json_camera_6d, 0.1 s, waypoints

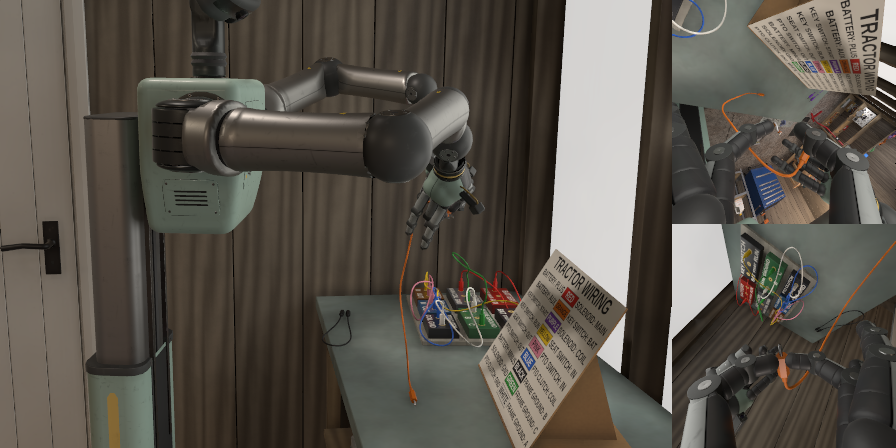R 226 -19 1497, 10 56 82, -78 55 -28, 5, tips 0 -14 129, 23 81 144, 0 9 131, -23 80 144. L 252 -35 1590, 6 90 -44, 59 -38 -71, 21, tips 0 20 145, 23 -103 129, 0 -19 147, -23 -103 129. Base. Camera 606, 1 -98 -19
{"right": {"position": [0.226, -0.019, 1.497], "rotation": [0.612, 0.618, -0.494, -0.785, 0.552, -0.282], "gripper": 0.005, "thumb": [0.000, -0.014, 0.129], "index": [0.023, 0.081, 0.144], "middle": [0.000, 0.009, 0.131], "ring": [-0.023, 0.080, 0.144]}, "left": {"position": [0.252, -0.035, 1.590], "rotation": [0.804, 0.218, 0.553, 0.592, -0.384, -0.708], "gripper": 0.021, "thumb": [0.000, 0.020, 0.145], "index": [0.023, -0.103, 0.129], "middle": [0.000, -0.019, 0.147], "ring": [-0.023, -0.103, 0.129]}, "base": [0.000, 0.000, 0.000]}

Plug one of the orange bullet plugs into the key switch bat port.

{"right": {"position": [0.242, 0.024, 1.543], "rotation": [0.424, 0.699, -0.576, -0.904, 0.359, -0.231], "gripper": 0.000, "thumb": [0.000, -0.011, 0.126], "index": [0.023, 0.081, 0.144], "middle": [0.000, 0.004, 0.128], "ring": [-0.023, 0.080, 0.144]}, "left": {"position": [0.253, -0.033, 1.606], "rotation": [0.975, 0.080, 0.209, 0.218, -0.558, -0.801], "gripper": 0.021, "thumb": [0.000, 0.020, 0.145], "index": [0.023, -0.102, 0.129], "middle": [0.000, -0.020, 0.147], "ring": [-0.023, -0.102, 0.130]}, "base": [0.000, 0.000, 0.000]}
